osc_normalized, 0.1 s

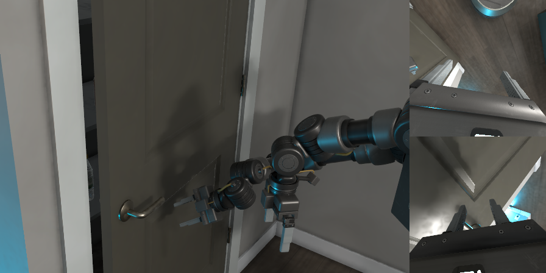R 710 -365 851, 76 -36 -54, -23 63 -74, 53. L 526 -52 1001, 0 0 -100, 0 100 0, 110. Camera 909 836 1685, -19 -89 -42, -98 18 5

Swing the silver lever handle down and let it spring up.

[0.028, 0.050, 0.058, -0.161, -0.028, 0.000, 0.09, 0.000, 0.000, 0.000, 0.000, 0.000, 0.000, -1.00]
